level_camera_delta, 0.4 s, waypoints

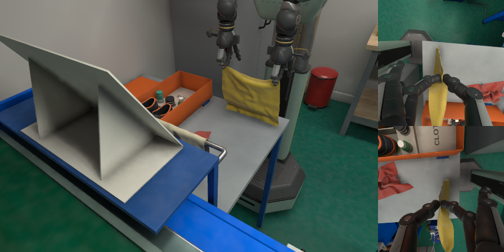R 130 466 1021, 0 100 0, 59 0 80, 0, tips 0 -11 143, 23 84 143, 0 7 145, -23 87 141. L 317 484 889, 0 100 1, -58 1 -81, 0, tips 0 11 143, 23 -79 145, 0 -6 144, -23 -84 143. Base. Camera 711, -3 61 79, 100 5 0

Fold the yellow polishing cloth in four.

R488506483501500499500t500506498i500505496m500491496r500503498 L488507483500500500499t500494498i500500500m500507497r500495496 B500500501
